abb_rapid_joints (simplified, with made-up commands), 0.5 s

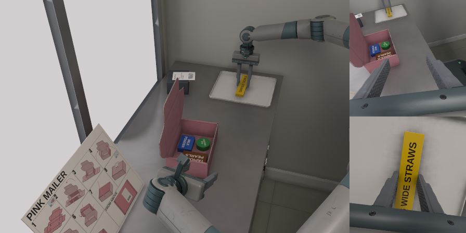R joints 52 64 -64 63 88 -76 -97, 571 -626 25, -1 14 -99, 100 2 0, 40. L joints 64 65 -74 100 138 -64 -81, 531 230 246, -12 -86 -49, -99 14 0, 80. Torso joints 781. Base. Camera 304 962 1051, 30 -73 -61, -93 -35 -4
T_ROB_R: MoveAbsJ [52.0,64.1,-64.1,63.3,88.0,-75.8,-96.5], v10, fine, tool0;
T_ROB_R: g_MoveTo 39.5;
T_ROB_L: MoveAbsJ [64.1,65.1,-73.6,100.3,137.8,-64.4,-81.3], v10, fine, tool0;
T_ROB_L: g_MoveTo 80.3;
Set_torso [780.7];
Set_base [0.0,0.0,0.0];

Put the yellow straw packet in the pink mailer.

T_ROB_R: MoveAbsJ [58.0,67.9,-61.5,76.1,87.1,-85.2,-86.7], v200, fine, tool0;
T_ROB_R: g_MoveTo 38.4;
T_ROB_L: MoveAbsJ [64.1,65.0,-73.6,100.2,137.8,-64.4,-81.4], v10, fine, tool0;
Set_base [0.0,0.2,0.0];
